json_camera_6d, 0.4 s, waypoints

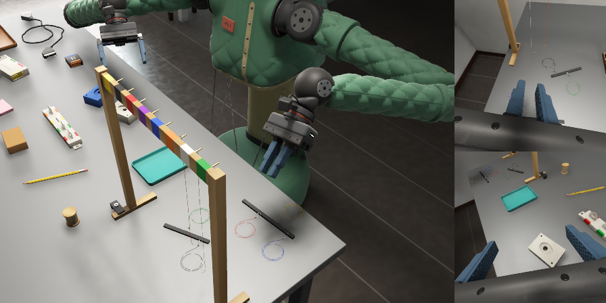R -319 -279 1374, 23 95 -21, -95 18 -25, 110. L 92 41 975, -48 88 -2, -64 -33 70, 18. Camera 1658, -1 -75 -66
{"right": {"position": [-0.319, -0.279, 1.374], "rotation": [0.199, -0.254, -0.946, -0.952, 0.178, -0.248], "gripper": 0.110}, "left": {"position": [0.092, 0.041, 0.975], "rotation": [-0.605, -0.349, -0.716, -0.635, -0.330, 0.698], "gripper": 0.018}}

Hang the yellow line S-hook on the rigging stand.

{"right": {"position": [-0.320, -0.279, 1.375], "rotation": [0.199, -0.255, -0.946, -0.952, 0.178, -0.248], "gripper": 0.110}, "left": {"position": [0.142, 0.114, 1.088], "rotation": [-0.515, -0.244, -0.822, -0.692, -0.447, 0.566], "gripper": 0.018}}
